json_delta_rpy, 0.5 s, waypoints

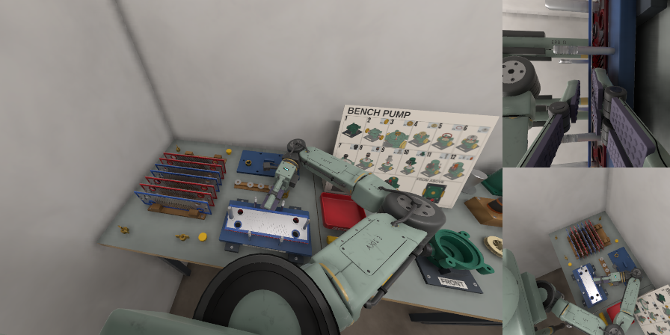R 504 2 57, -93 34 -15, 16 0 -99, 13. Base. Camera 234 13 519, 66 11 -74, 16 -99 0

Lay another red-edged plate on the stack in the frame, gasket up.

{"arm": {"position": {"x": 25.5, "y": 15.9, "z": 55.5}, "rotation": {"roll": 0.2, "pitch": -18.5, "yaw": -0.1}}, "base": {"forward": -0.1, "left": 0.0, "turn_left": 0.0}}
